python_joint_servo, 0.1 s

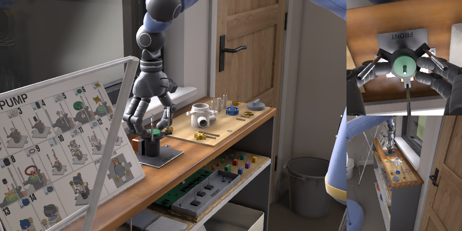R joints 117 0 -109 101 -66 23 109, 641 206 932, 0 0 -100, 14 99 0, 43, tips 0 -34 159, 15 32 160, -15 32 160. Torso joints 579. Camera -175 1274 1427, 54 -78 -32, -82 -57 0
arm.servo_j([2.047, 0.003, -1.908, 1.769, -1.151, 0.399, 1.909])
arm.gripper.move(0.043)
arm.move_thumb(0.000, -0.034, 0.159)
arm.move_index(0.015, 0.032, 0.160)
arm.move_middle(-0.015, 0.032, 0.160)
torso.move(0.579)

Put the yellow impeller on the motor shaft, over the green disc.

arm.servo_j([2.058, 0.006, -1.899, 1.766, -1.160, 0.413, 1.905])
arm.move_index(0.015, 0.031, 0.160)
